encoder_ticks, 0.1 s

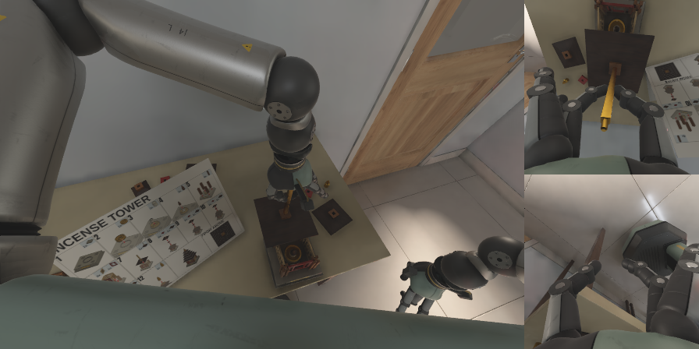R joints 65 85 -115 120 -45 -24 -49, 263 -421 5, 0 1 -100, -96 28 0, 30, tips 0 -25 145, 23 101 131, 0 23 146, -23 100 131. L joints 109 10 -102 118 -70 9 128, 392 -36 271, 3 -8 -100, -34 94 -9, 3, tips 0 10 144, 23 -86 142, 0 -10 146, -23 -78 145. Torso joints 805. Base. Camera 126 4 741, 57 5 -82, 9 -100 0
2792,3020,736,3410,1540,1778,1486,30,0,-25,145,23,101,131,0,23,146,-23,100,131,3289,2164,892,3387,1250,2156,3504,3,0,10,144,23,-86,142,0,-10,146,-23,-78,145,805,0,0,2048

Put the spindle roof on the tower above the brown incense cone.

2793,3021,736,3411,1539,1778,1486,29,0,-24,145,23,103,129,0,23,146,-23,103,128,3332,2098,925,3446,1270,2180,3640,0,0,-18,126,23,-87,141,0,29,117,-23,-77,145,804,0,0,2048
